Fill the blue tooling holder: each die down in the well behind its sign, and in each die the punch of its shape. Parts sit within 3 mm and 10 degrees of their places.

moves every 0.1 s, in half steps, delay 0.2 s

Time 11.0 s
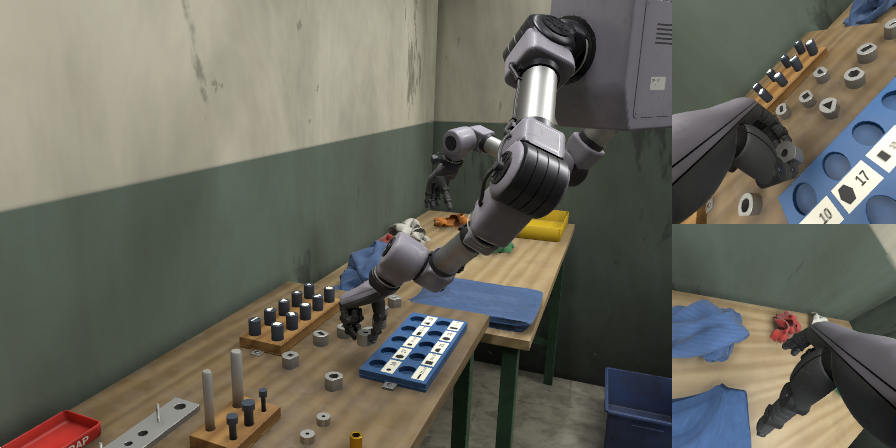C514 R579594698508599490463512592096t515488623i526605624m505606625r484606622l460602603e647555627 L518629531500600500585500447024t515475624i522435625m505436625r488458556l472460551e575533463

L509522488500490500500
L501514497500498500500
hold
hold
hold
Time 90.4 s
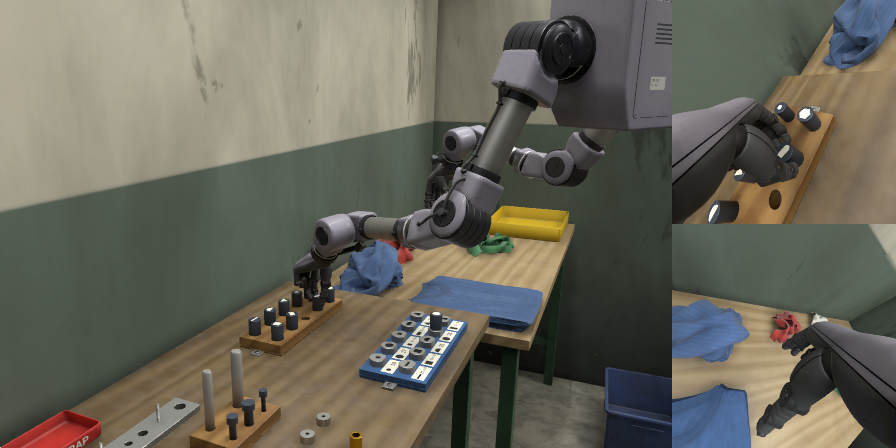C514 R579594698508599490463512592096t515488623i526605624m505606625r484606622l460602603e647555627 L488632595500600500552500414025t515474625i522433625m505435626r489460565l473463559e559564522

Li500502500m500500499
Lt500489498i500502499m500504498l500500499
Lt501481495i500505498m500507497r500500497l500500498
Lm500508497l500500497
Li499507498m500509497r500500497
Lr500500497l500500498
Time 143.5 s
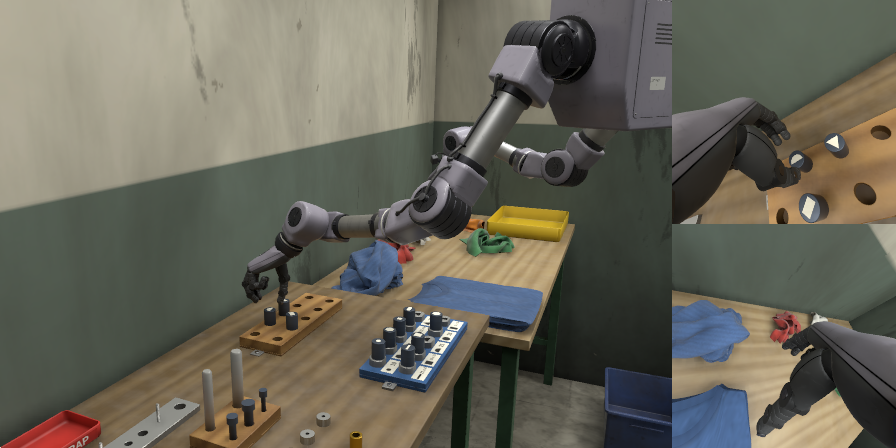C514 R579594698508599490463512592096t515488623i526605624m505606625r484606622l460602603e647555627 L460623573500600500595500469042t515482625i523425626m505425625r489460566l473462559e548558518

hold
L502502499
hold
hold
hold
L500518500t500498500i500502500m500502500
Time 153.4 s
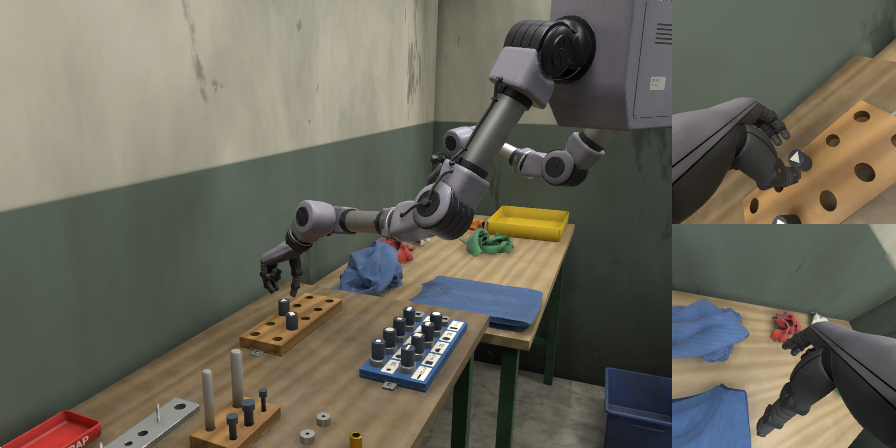C514 R579594698508599490463512592096t515488623i526605624m505606625r484606622l460602603e647555627 L467623587500600500583500445042t515482625i523424625m505425625r489460566l473462559e551561524

L503546501
L500536500t500495500i500504500m500505500
L499522498t500495500i500504500m500505500
Lt500495500i500504500m500505500
Lt500495500i500504500m500505500
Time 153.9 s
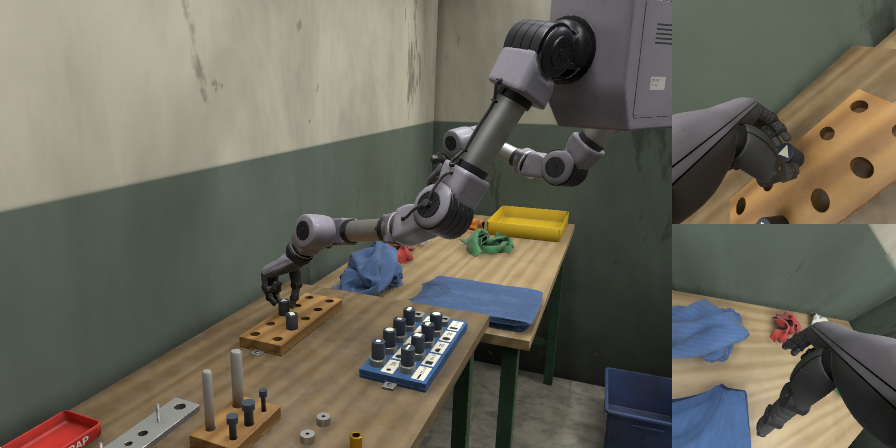C514 R579594698508599490463512592096t515488623i526605624m505606625r484606622l460602603e647555627 L467632587500600500583500445029t515475625i523429625m505432625r489460566l473462559e552561529

Lt500500499i500504500m500505500
Li500504501m500501500
Li500504500m500500499
Li500505500
Lt500496499i500503499m500503499
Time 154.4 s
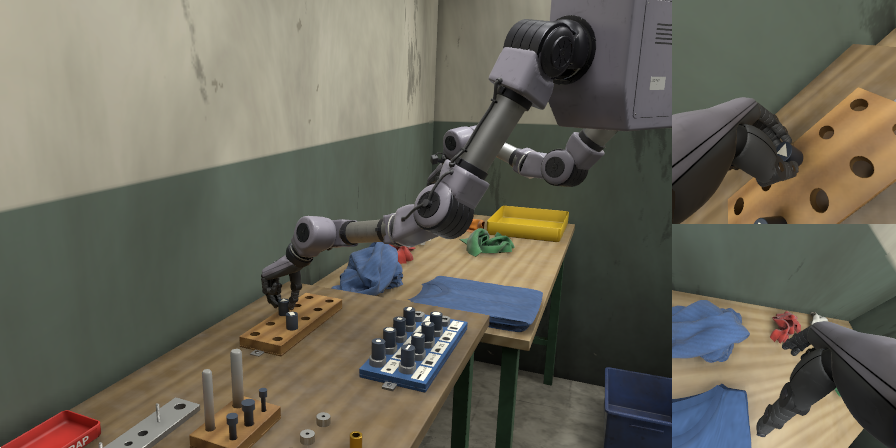C514 R579594698508599490463512592096t515488623i526605624m505606625r484606622l460602603e647555627 L467632587500600500583500445024t515475624i522435626m505435625r489460566l473462559e552562529

Lt501488497i500505498m500507498r500500498l500500498
Lt501481495i499508497m500509497r500500497
Lt501485497i499507498m500507498l500500497
L500498500r500500497
L498494501r500500497l500500498
L498486501l500500498
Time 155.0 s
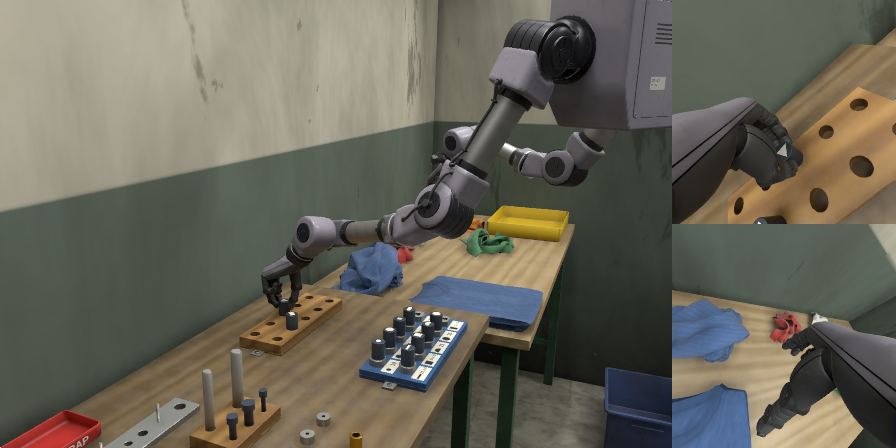C514 R579594698508599490463512592096t515488623i526605624m505606625r484606622l460602603e647555627 L467632587500600500583500445021t515472624i522436625m505437625r489460563l473462556e552562529

L498476501r500500497l500500498
L500462500
L506450500500504500500m500507497r500499497l500499498
L533446497500512500500t502484495i499509497m500508496l500499498
L567452497499524498500t502482494i499510497m500509496r500499498
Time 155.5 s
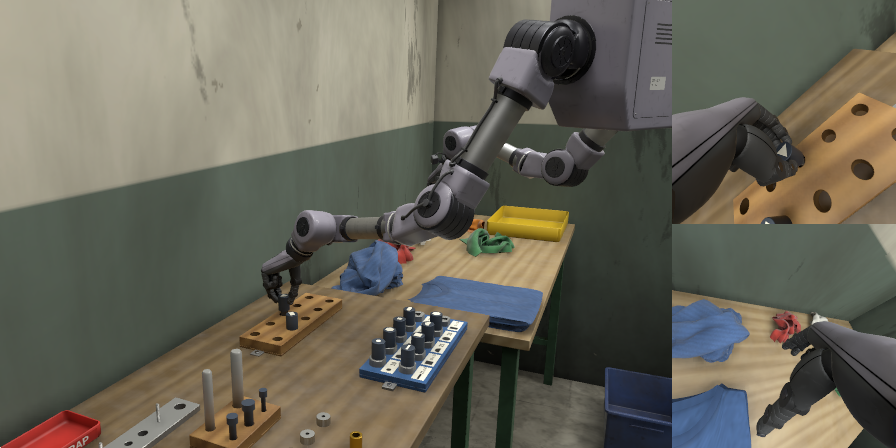C514 R579594698508599490463512592096t515488623i526605624m505606625r484606622l460602603e647555627 L468626587499600500583500445021t515472624i522436625m505437625r489460559l473462554e551561525

L600474494499536498500t502480494i499511497m500510496r500499499l500499499
L615490495501546497500r500499499l500499499
L626498496502552499500r500499499
L628500495500558500500l500499499
L628502495499560498500
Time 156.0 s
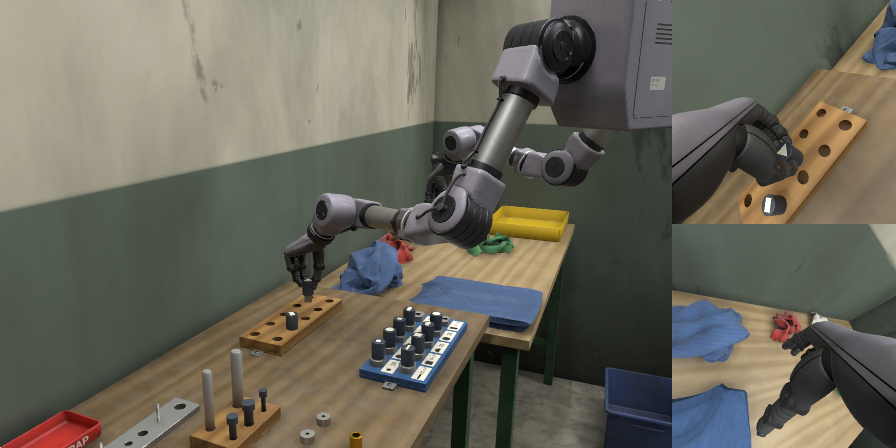C514 R579594698508599490463512592096t515488623i526605624m505606625r484606622l460602603e647555627 L489618586500600500565500424020t515472624i522436625m505437625r488458556l472460551e560561506

L624500496501560497500
L623500495501560497500
L628500495501558497500
L626500496499554498500
L622500497499550498500
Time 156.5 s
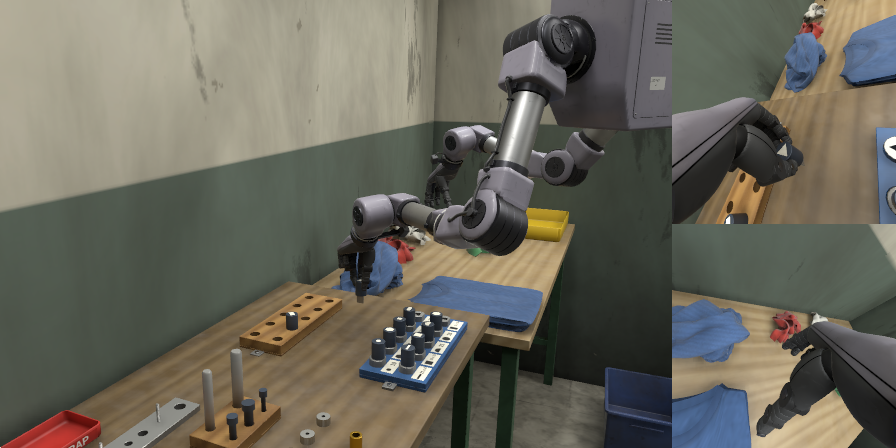C514 R579594698508599490463512592096t515488623i526605624m505606625r484606622l460602603e647555627 L524618584499600500513500401020t515472624i522436625m505437625r488457556l472460551e571560494

L607504496501540497500
L588510496501530497500
L552518498499518498500
L522522501
L503516501
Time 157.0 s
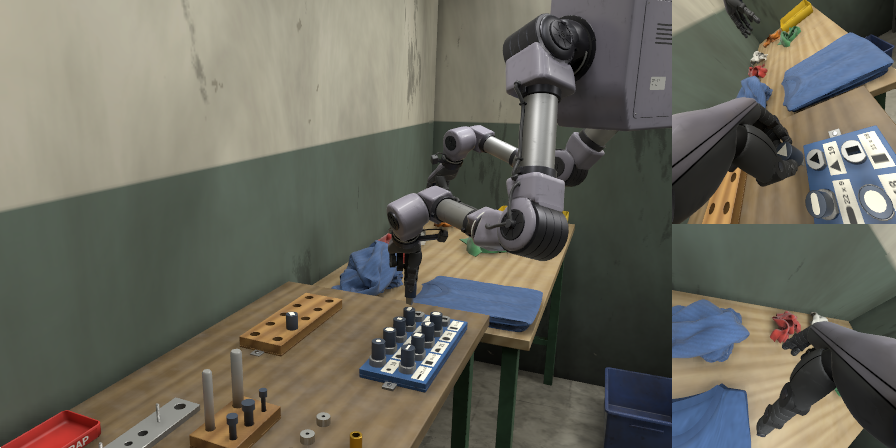C514 R579594698508599490463512592096t515488623i526605624m505606625r484606622l460602603e647555627 L548619583500600500483500402020t515472624i522436625m505437625r488457556l472460551e587563494

hold
hold
hold
hold
hold
hold
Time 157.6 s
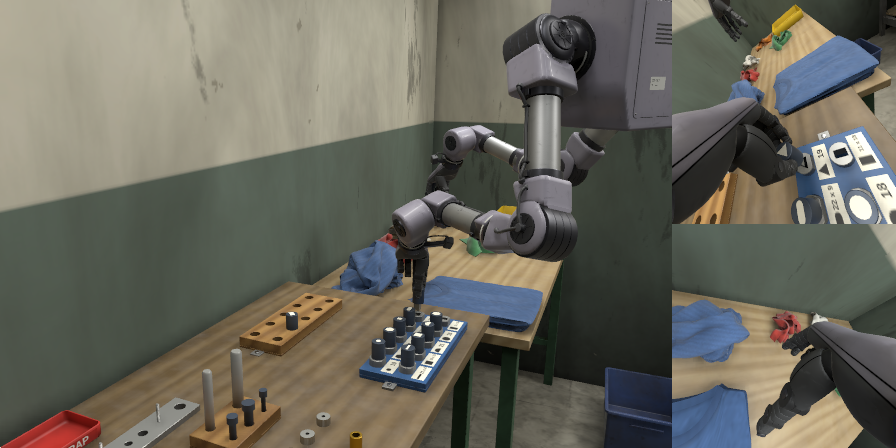C514 R579594698508599490463512592096t515488623i526605624m505606625r484606622l460602603e647555627 L549622583500600500481500402020t515472624i522436625m505437625r488457556l472460551e588563495

L498498501
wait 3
L499506498502504499500
L499512498504506499500
L499516496
L501518497
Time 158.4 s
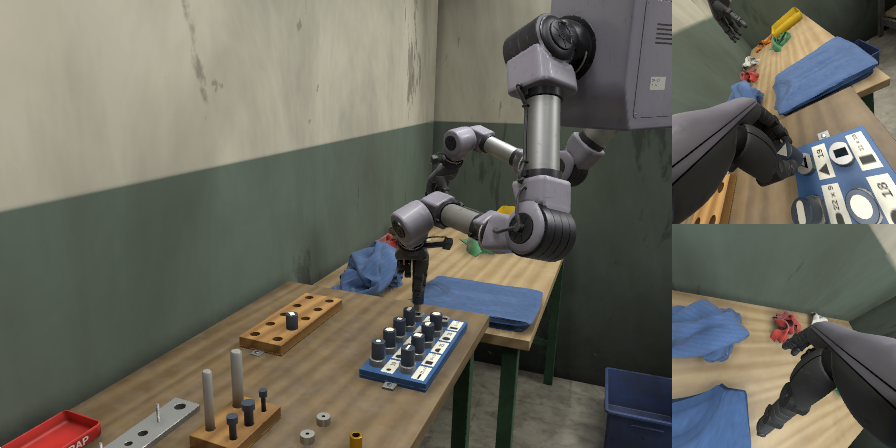C514 R579594698508599490463512592096t515488623i526605624m505606625r484606622l460602603e647555627 L549623583500600501479501402020t515472624i522436625m505437625r488457556l472460551e587563495

L502512499
hold
hold
L498514501t502485496i499508498m500508497
L500526500t501495499i500503499m500503499
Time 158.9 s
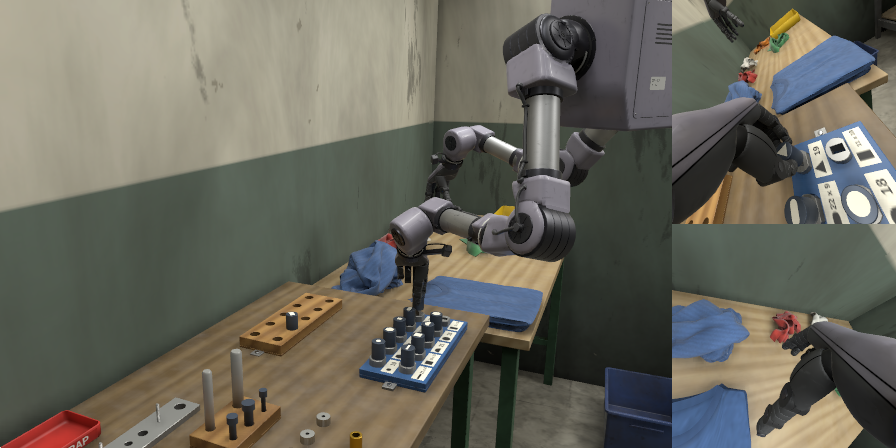C514 R579594698508599490463512592096t515488623i526605624m505606625r484606622l460602603e647555627 L549626583501600501479501402020t515472624i522436625m505437625r488457556l472460551e587563495

L501520502t500501500i500499500m500499500
L500502500
L500488500i500499500m500499500
L499476498499500498500t500501500i500499500m500499500
L486460496t500503500i500497500m500497500
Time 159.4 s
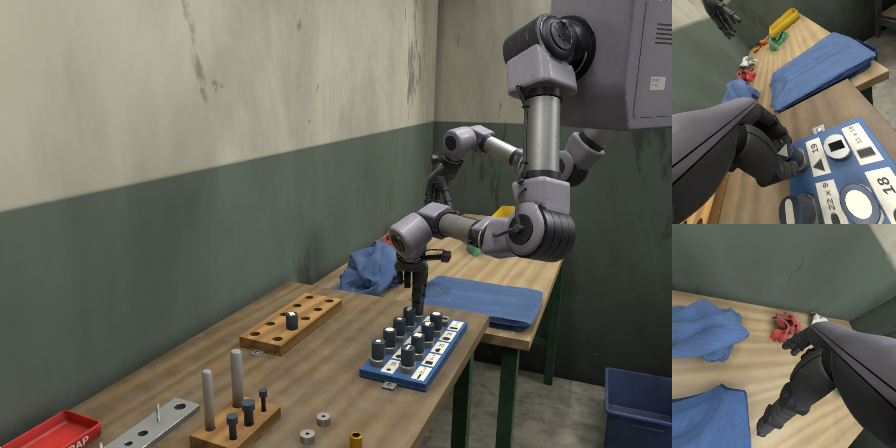C514 R579594698508599490463512592096t515488623i526605624m505606625r484606622l460602603e647555627 L549629583501600501479501402024t515474624i522434626m505436625r488457556l472460551e588564496

L465452491500502500500t500507500i501493500m500491500r500501503l500501502
L428462483500506500500t500508500i501491500m500490500r500502506l501502505
L398482477500508500500t500505500r500503507l501502506
L378494473500510500500r500501506l500502505
L375498472500510500500r500500504l500501504
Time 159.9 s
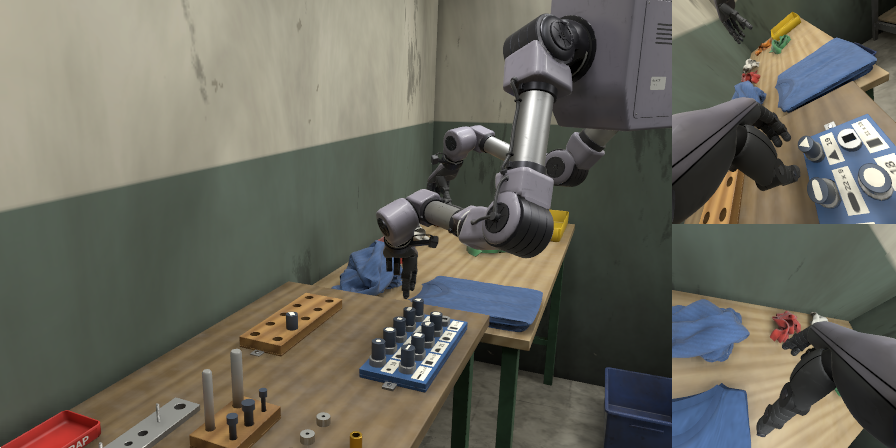C514 R579594698508599490463512592096t515488623i526605624m505606625r484606622l460602603e647555627 L536620580501600501475501403041t515482624i523425626m505425625r489460561l473462555e569557490

L378500473501510502500r500500503
L382500472499512503500
L377500471498512501500l500500501
L380500472498510501500
L382500474501510502500
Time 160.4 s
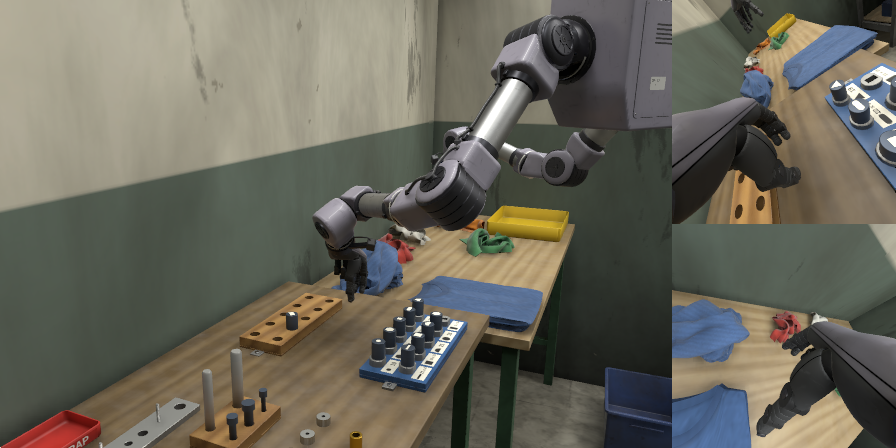C514 R579594698508599490463512592096t515488623i526605624m505606625r484606622l460602603e647555627 L504620573501600500466500406042t515482624i523424626m505425625r489460566l473463559e544546495

L384500473499510503500
L401502478498508501500
L419506482
L451514488498502501500
L476520493
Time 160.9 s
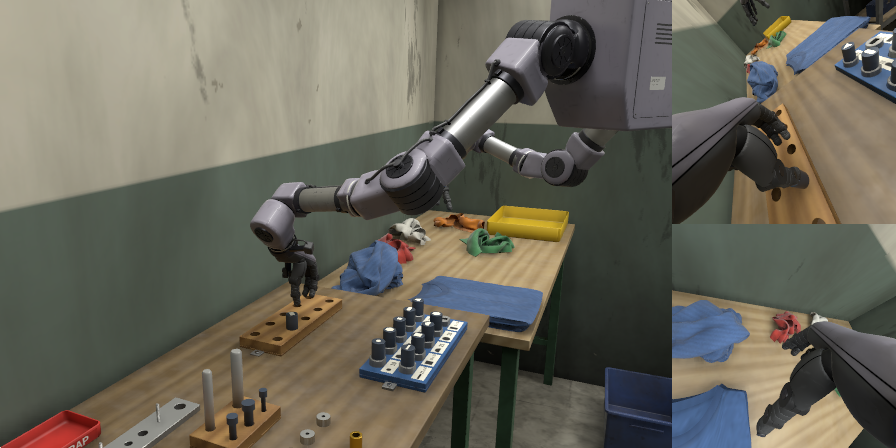C514 R579594698508599490463512592096t515488623i526605624m505606625r484606622l460602603e647555627 L477620567501600501459501409042t515482624i523424626m505425625r489460566l473463560e532544514

L495518498
hold
hold
hold
L500520500t500498500i500503500m500502500
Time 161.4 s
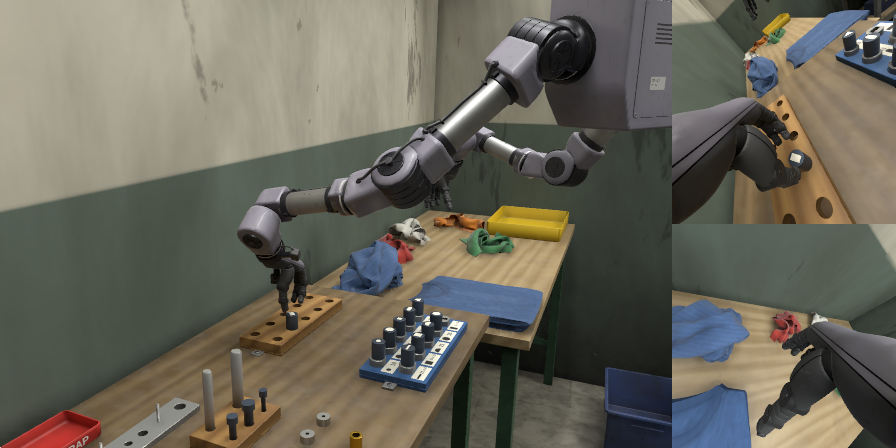C514 R579594698508599490463512592096t515488623i526605624m505606625r484606622l460602603e647555627 L474623566500600500458500409042t515482624i523424626m505425625r489460566l473463560e530544521

L500538500t500495500i499506500m500505500
L503544501m500505500
L500536500t500496500i499506500m500505500
L499522498t500496500i499506500m500505500
Lt500496500i499506500m500505500
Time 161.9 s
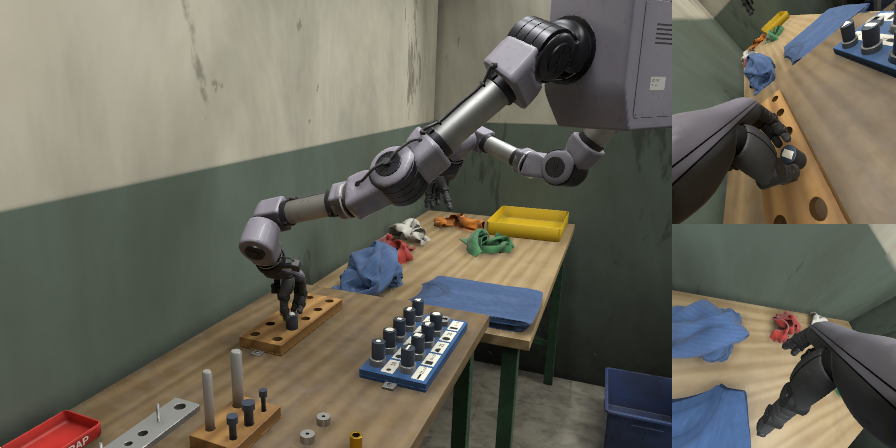C514 R579594698508599490463512592096t515488623i526605624m505606625r484606622l460602603e647555627 L474631566500600500459500409032t515477624i522431626m505430625r489460566l473463560e529544530

Lt500496500i499507500m500505500
Lt500496500i500502500m500505500
Lt500501500i500501499m500505500
L500500500m500503500
Lt501491498i499508498m500503498r500500499l500500499
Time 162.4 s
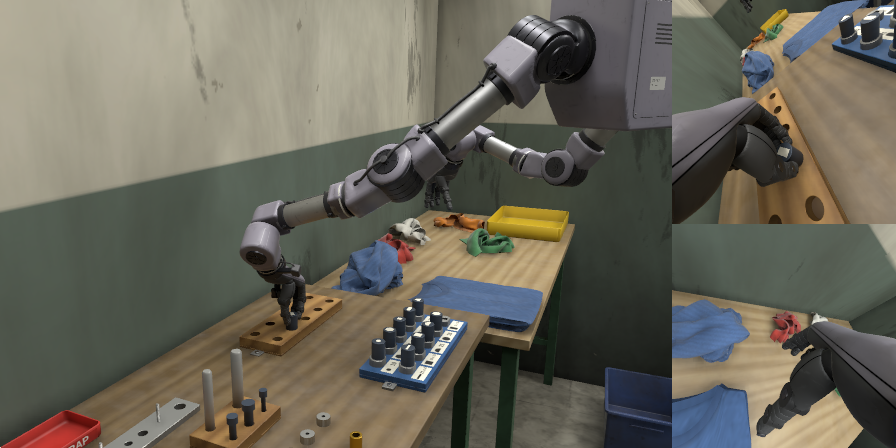C514 R579594698508599490463512592096t515488623i526605624m505606625r484606622l460602603e647555627 L474632566500600500459500409024t515475625i522436626m505437626r489460566l473463560e529543532

Lt501483496i499511498m500505497r500500497l500500497
Lt501482496m500506497
Lr500500497
L500498500i499510497r500500497l500500498
L500490500t503483495l500500498
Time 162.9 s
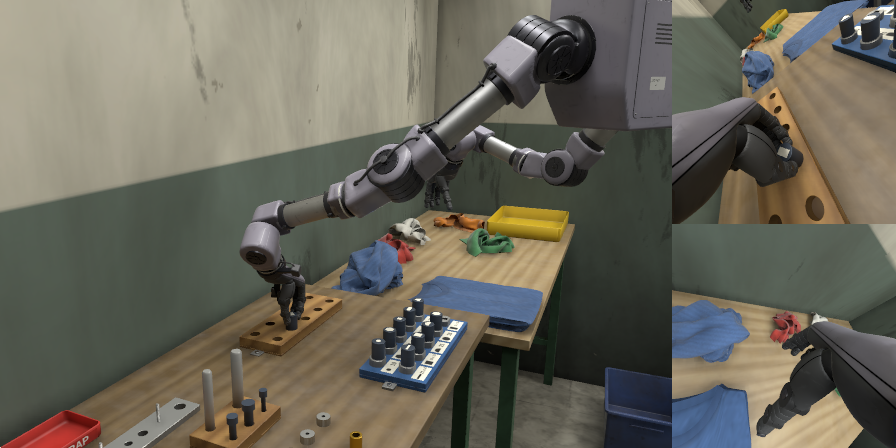C514 R579594698508599490463512592096t515488623i526605624m505606625r484606622l460602603e647555627 L474632566500600500459500409020t514473624i522438626m505438625r489460563l473463557e529543532

L500478500m500507497r500500497l500500498
L497460499t503482495i499511496r500499497l500500498
L500444500l500499498
L517434500500496500500t502480494i499513496m500508497r500499498l500499498
L539432503500490500500t502478493r500499498l500499498
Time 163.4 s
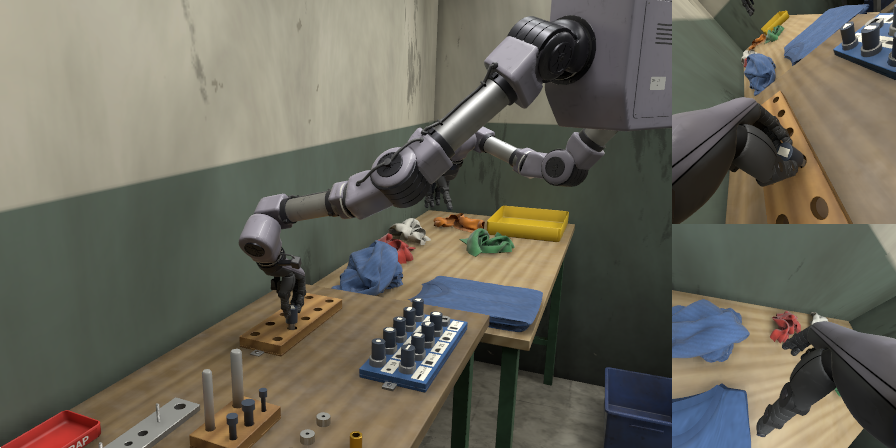C514 R579594698508599490463512592096t515488623i526605624m505606625r484606622l460602603e647555627 L474624566500600499459499409020t515473624i522437626m505438625r488459558l473462554e530544521

L572442506500482500500i499513496
L600458513502478499500t503478493r500499499l500499499
L622476516502474499500m500509496r500498499
L627490519502470499500
L627496519504468499500
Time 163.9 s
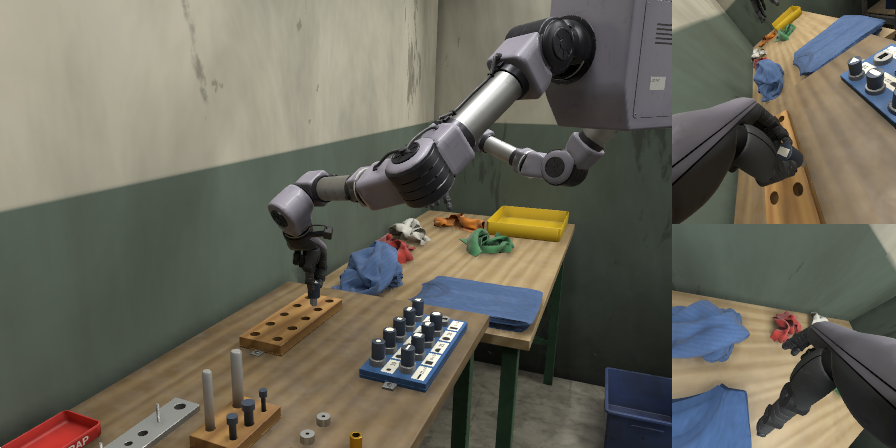C514 R579594698508599490463512592096t515488623i526605624m505606625r484606622l460602603e647555627 L497611568499600498476498403020t514473624i522437626m505438625r488457556l472461551e537535490

L629498518504466499500
L629498518502466499500
L630498520502466499500
L627500519502466499500
L622500516502468499500
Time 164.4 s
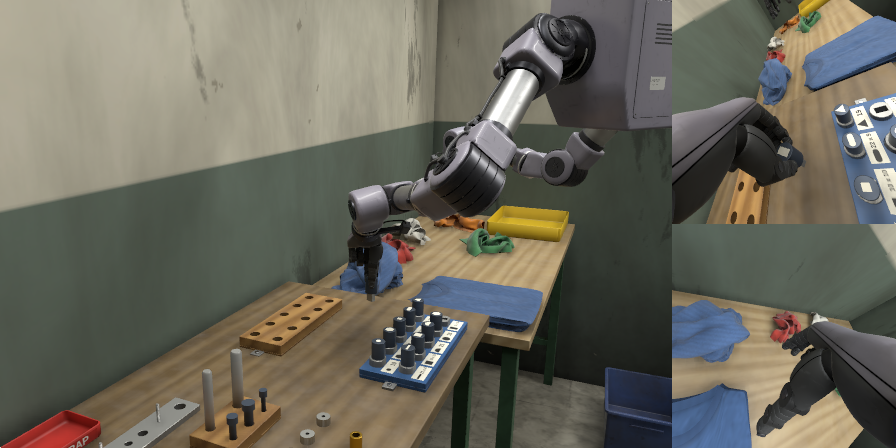C514 R579594698508599490463512592096t515488623i526605624m505606625r484606622l460602603e647555627 L531611573500600500506500400020t514473624i522437626m505438625r488457555l472461551e559542477

L620506515500470500500
L620514515500472500500
L605528514499478498500
L576540511500484500500
L540544505498490501500
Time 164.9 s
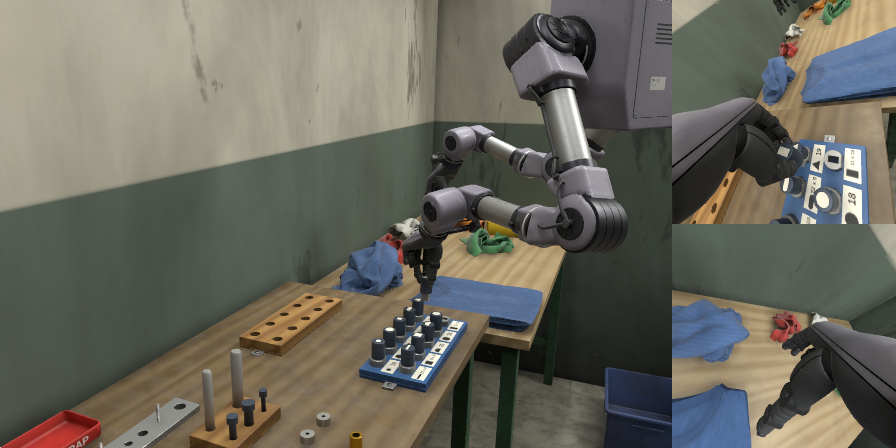C514 R580594698508599490463512592096t515488623i526605624m505606625r484606622l460602603e647555627 L558614576500600500528500404020t514473624i522437626m505438625r488457555l472461551e615558491

L518540502
L503522501
L498508501
hold
hold
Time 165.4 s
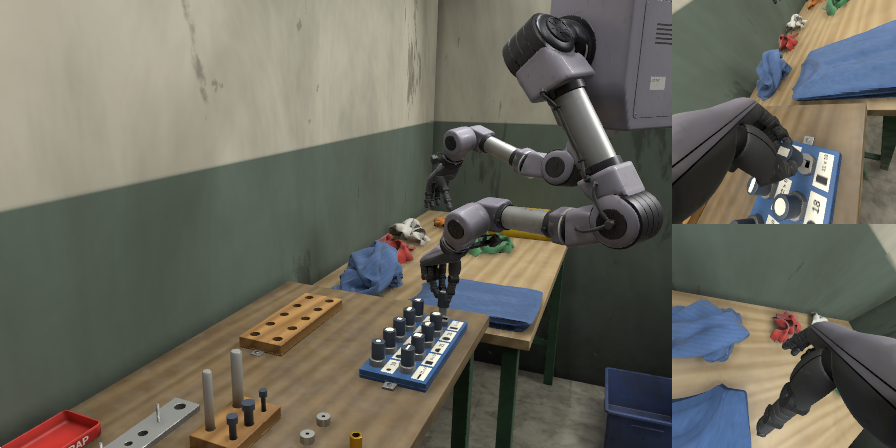C514 R579594698508599490463512592096t515488623i526605624m505606625r484606622l460602603e647555627 L563622576500600499533500405020t515473624i522437626m505438625r488457555l472461551e625558498

L499504498506488498500
L499512496509478495500
L501518496505482496500
L499518498
L501510502
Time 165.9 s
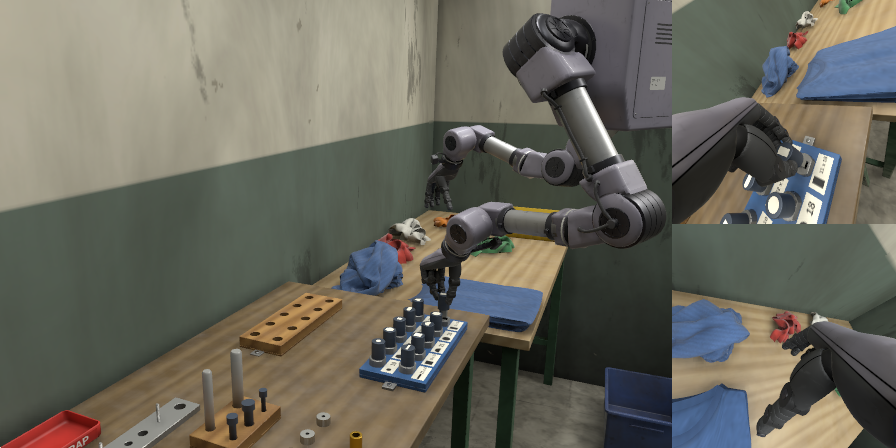C514 R579594698508599490463512592096t515488623i526605624m505606625r484606622l460602603e647555627 L563625576502600503542502409020t514473624i522437626m505438625r488457555l472461551e626557497

hold
hold
hold
L499500498
L499492498
L499486498
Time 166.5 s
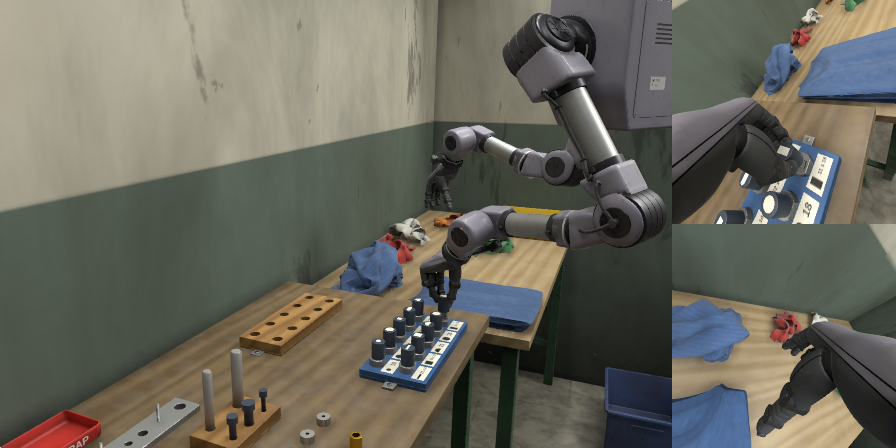C514 R579594698508599490463512592096t515488623i526605624m505606625r484606622l460602603e647555627 L563625576502600503543502410020t515473624i522437626m505438625r488457555l472461551e626557497

L500482500
L500486500
hold
hold
L500498500t504478493i499514495m500508497l500499499
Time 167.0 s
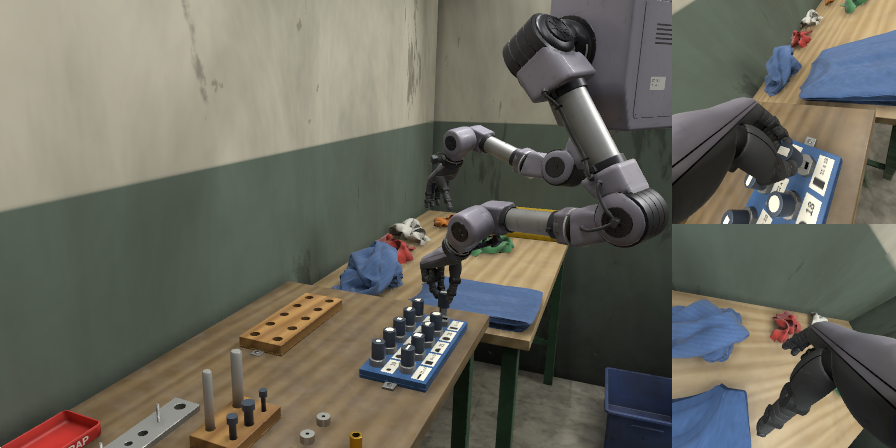C514 R579594698508599490463512592096t515488623i526605624m505606625r484606622l460602603e647555627 L563622576502600503543502410020t515473624i522437626m505438625r488457555l472461551e627557497

L500500500
L500506500504504499500
L498512501507508495500
L497518499
L498518501
L503512501
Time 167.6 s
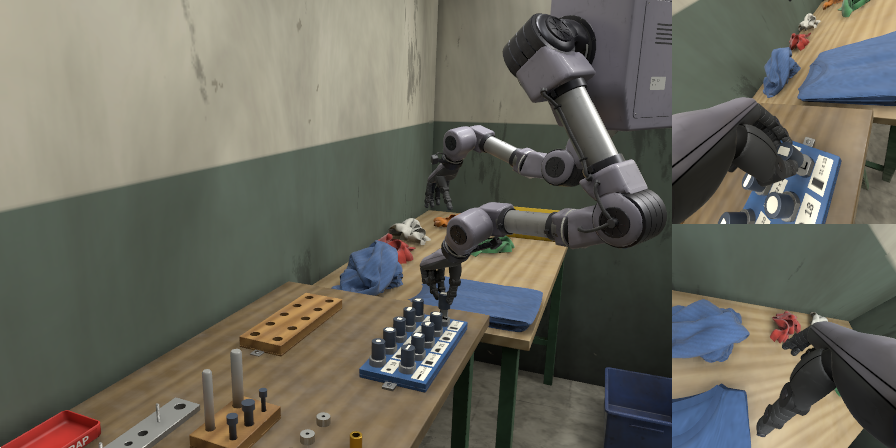C514 R579594698508599490463512592096t515488623i526605624m505606625r484606622l460602603e647555627 L563624576504600506539504408020t516473624i522437626m505438625r488457555l472460550e623557494

L500504500
hold
hold
L500514500t502483496i499511497m500505498
L500526500t501494499i500504499m500502499
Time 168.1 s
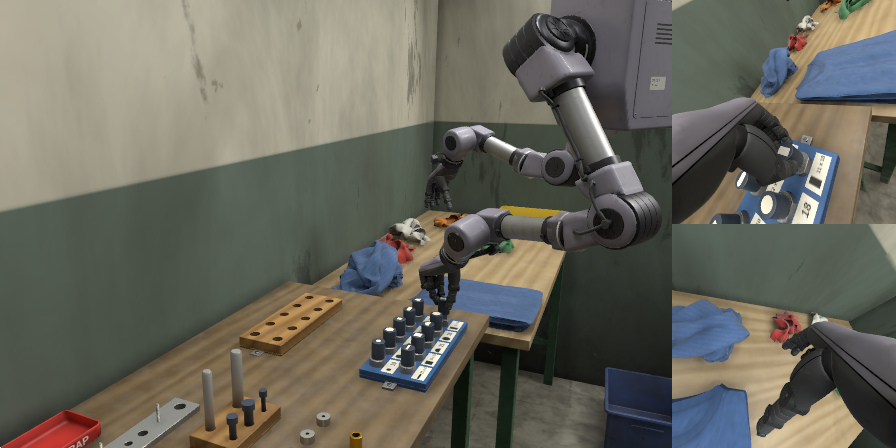C514 R579594698508599490463512592096t515488623i526605624m505606625r484606622l460602603e647555627 L563626576504600506539504408020t516473624i522437626m505438625r488457555l472460550e623557494

Lt500501500i500499500m500499500
hold
L500492500i500499500m500499500
L500482500t500500499i500499500m500499500
L500468500t500502500i500497500m500497500
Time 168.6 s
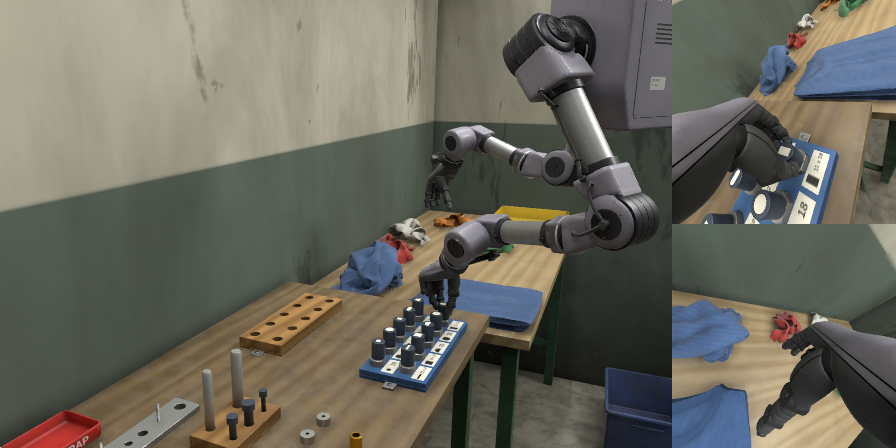C514 R579594698508599490463512592096t515488623i526605624m505606625r484606622l460602603e647555627 L563629576504600506539504408024t515475625i522435626m505437625r488457555l472460550e622558495

L501454497t500506500i501493499m500493500r500501503l500501502
L507430483t500509500i501490499m500490500r500501505l500501504
L514414463t500510500i501489499m500489500r500501505l500501505
L522414435i501492500m500491500r500501505l500501505
L528424418t500503500r500501505l500501504
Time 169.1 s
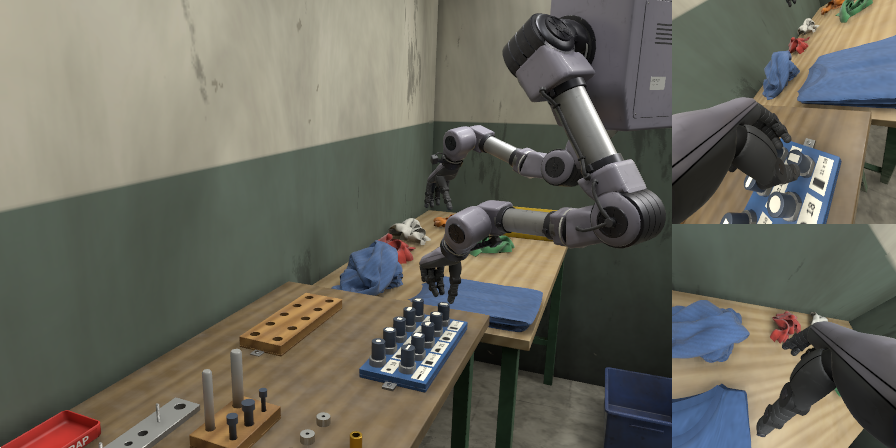C514 R579594698508599490463512592096t515488623i526605624m505606625r484606622l460602603e647555627 L564617574504600506540504408039t515482624i523427625m505428625r488458559l472461553e625553490

L529442420r500502504l500501504
L524462441t500499500r500501503
L512480468
hold
hold
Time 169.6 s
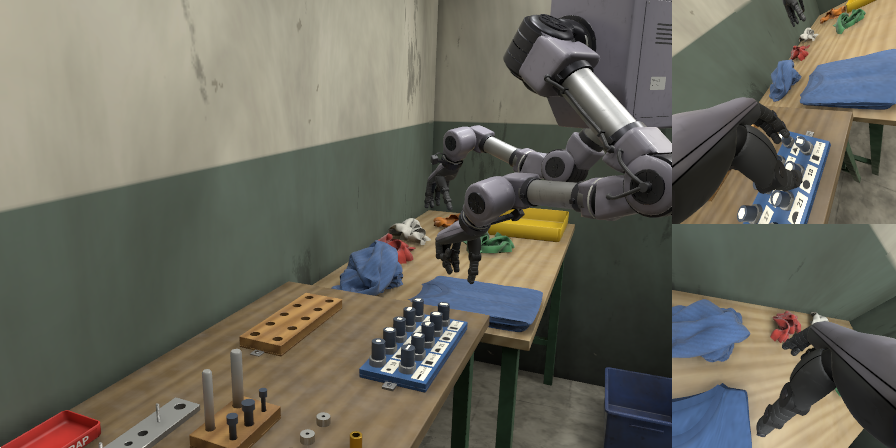C514 R579594698508599490463512592096t515488623i526605624m505606625r484606622l460602603e647555627 L570601557504600506540504408050t515486624i523421625m505421625r489460565l473462559e626535470

hold
hold
hold
L502502499
L501502497
hold
